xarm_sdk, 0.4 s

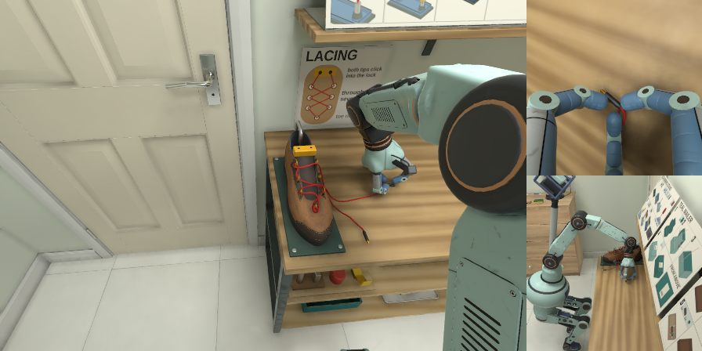R 494 -176 828, -12 -46 -88, 21 85 -48, 17, tips 0 -17 133, 14 8 132, -14 8 132. Base. Head -5 46. Camera 91 203 1305, 70 -6 -72, -8 -100 0
arm.set_servo_cartesian([493.6, -176.5, 827.5, -151.5, -0.4, 166.0])
arm.set_gripper_position(102)
arm.move_thumb(0.0, -16.8, 132.6)
arm.move_index(14.1, 8.4, 132.2)
arm.move_middle(-14.2, 8.1, 132.4)
base.move(0.0, 0.0, 0.0)
head.move(-4.7, 45.8)

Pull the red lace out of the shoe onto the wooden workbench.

arm.set_servo_cartesian([492.3, -177.7, 824.3, -151.5, -0.4, 164.5])
arm.set_gripper_position(108)
arm.move_thumb(0.0, -16.9, 132.4)
arm.move_index(14.1, 8.4, 133.2)
arm.move_middle(-14.9, 9.9, 133.4)
base.move(0.1, 0.0, 0.0)
head.move(-4.9, 45.8)
